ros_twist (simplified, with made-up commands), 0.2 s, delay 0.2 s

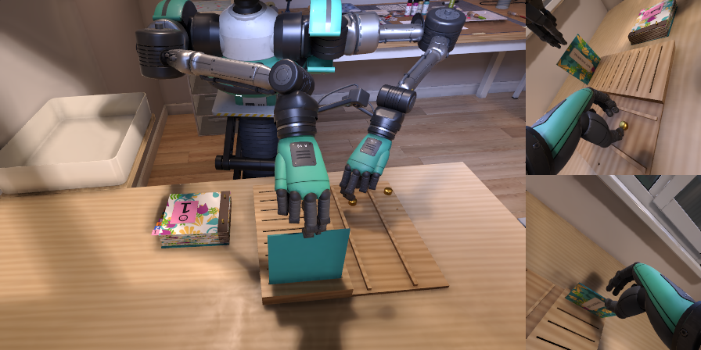R 642 178 186, 10 2 -100, 98 19 10, 12, tips 15 33 124, 24 60 125, 6 60 125, -10 40 66, -21 39 60. L 411 288 56, 1 0 -100, -85 53 -1, 30, tips 15 -24 125, 23 -69 126, 6 -69 125, -10 -40 66, -22 -39 59. Base. Camera 990 154 570, -76 -11 -64, -12 99 -3

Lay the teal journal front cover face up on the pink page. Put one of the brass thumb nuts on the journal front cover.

right_twist: {linear: {x: 0.009, y: 0.000, z: -0.035}, angular: {x: 0.00, y: 0.00, z: 0.00}}
right_gripper: {position: 0.012}
right_thumb: {thumb_x: 0.000, thumb_y: 0.000, thumb_z: 0.000}
right_index: {index_x: 0.000, index_y: 0.000, index_z: 0.000}
right_middle: {middle_x: 0.000, middle_y: 0.000, middle_z: 0.000}
right_ring: {ring_x: 0.000, ring_y: 0.000, ring_z: 0.000}
right_little: {little_x: 0.000, little_y: 0.000, little_z: 0.000}
left_twist: {linear: {x: 0.000, y: 0.000, z: 0.000}, angular: {x: 0.00, y: 0.00, z: 0.00}}
left_gripper: {position: 0.030}
left_thumb: {thumb_x: 0.000, thumb_y: 0.000, thumb_z: 0.000}
left_index: {index_x: 0.000, index_y: 0.000, index_z: 0.000}
left_middle: {middle_x: 0.000, middle_y: 0.000, middle_z: 0.000}
left_ring: {ring_x: 0.000, ring_y: 0.000, ring_z: 0.000}
left_little: {little_x: 0.000, little_y: 0.000, little_z: 0.000}
cmd_vel: {linear: {x: 0.000, y: 0.000}, angular: {z: 0.00}}
